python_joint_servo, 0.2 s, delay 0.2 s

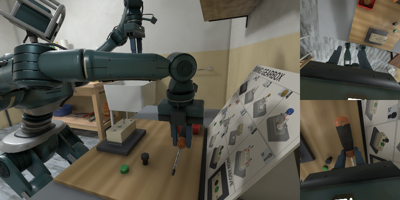R joints 99 17 -110 40 -65 82 -60, 641 -193 929, 2 11 -99, 99 -17 0, 26. L joints 129 26 -96 80 123 -107 -132, 443 120 1179, 0 0 -100, -16 -99 0, 50. Torso joints 336. Base. Camera 641 -580 1159, -20 94 -26, 98 20 -6
right.servo_j([1.730, 0.300, -1.926, 0.696, -1.142, 1.437, -1.052])
right.gripper.move(0.026)
left.servo_j([2.251, 0.461, -1.672, 1.403, 2.144, -1.862, -2.308])
left.gripper.move(0.050)
torso.move(0.336)
base.move(0.000, 0.000, 0.000)

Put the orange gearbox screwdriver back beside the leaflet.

right.servo_j([1.638, 0.226, -1.956, 0.587, -1.187, 1.397, -1.082])
right.gripper.move(0.000)
left.servo_j([2.251, 0.462, -1.672, 1.404, 2.145, -1.862, -2.307])
